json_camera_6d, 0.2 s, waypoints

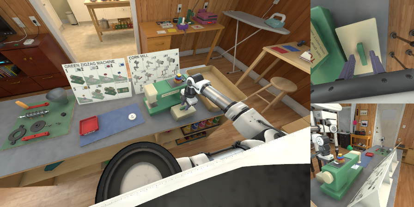R 201 18 706, -1 60 80, 38 75 -55, 36. Base. Camera 671, 0 -60 -80
{"arm": {"position": [0.201, 0.018, 0.706], "rotation": [0.927, -0.298, 0.228, 0.375, 0.746, -0.551], "gripper": 0.036}, "base": [0.000, 0.000, 0.000]}

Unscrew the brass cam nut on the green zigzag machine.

{"arm": {"position": [0.201, 0.003, 0.686], "rotation": [0.962, -0.216, 0.166, 0.272, 0.774, -0.571], "gripper": 0.036}, "base": [0.000, 0.000, 0.000]}
